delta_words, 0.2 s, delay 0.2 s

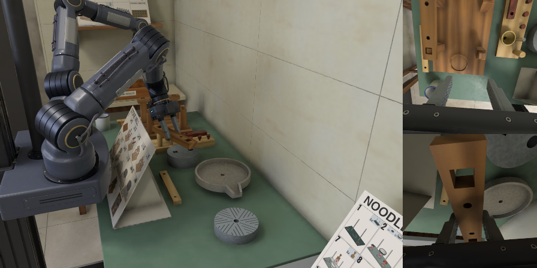R -106 536 1202, 34 87 -36, 73 0 69, 39. L -280 403 1600, 0 100 1, 34 0 -94, 59. Base. Camera 726, 0 41 91, 100 -1 0

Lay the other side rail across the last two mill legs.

R left 1 up 7 away 62 ccw 18 close 10 L right 0 B500500500
